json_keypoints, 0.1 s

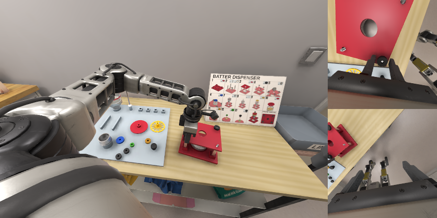R 365 -172 330, 0 0 -100, 0 -100 0, 110. L 417 164 117, 0 0 -100, -91 -42 0, 38. Base. Head 39 39. Camera 107 54 532, 60 49 -63, 63 -78 0
{"right": {"points": [365.2, -172.3, 449.6, 365.3, -107.2, 329.7, 365.3, -237.2, 329.5]}, "left": {"points": [417.0, 163.7, 237.2, 390.4, 151.8, 117.2, 443.4, 176.1, 117.2]}, "base": [0.0, 0.0, 0.000], "head": [0.678, 0.682]}

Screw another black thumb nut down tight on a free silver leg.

{"right": {"points": [365.2, -172.5, 449.6, 365.3, -107.3, 329.7, 365.3, -237.3, 329.5]}, "left": {"points": [417.1, 163.7, 237.2, 398.8, 141.1, 117.2, 435.0, 186.8, 117.2]}}
